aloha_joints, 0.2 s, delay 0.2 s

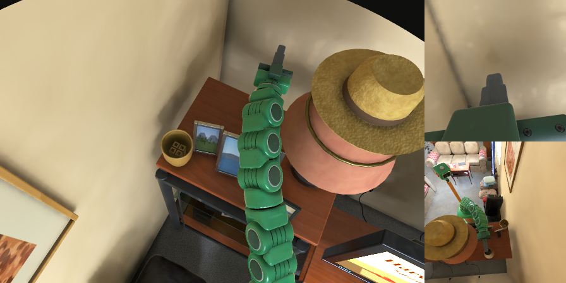R joints 29 12 12 6 -74 12 47, 478 -759 391, 17 -99 2, -99 -17 0, 0. Camera 401 -91 1193, 14 -37 -92, -89 -45 4
[0.499, 0.206, 0.203, 0.112, -1.299, 0.214, 0.815, 0.00]

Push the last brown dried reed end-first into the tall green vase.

[0.487, 0.172, 0.185, 0.131, -1.185, 0.246, 0.710, 0.02]
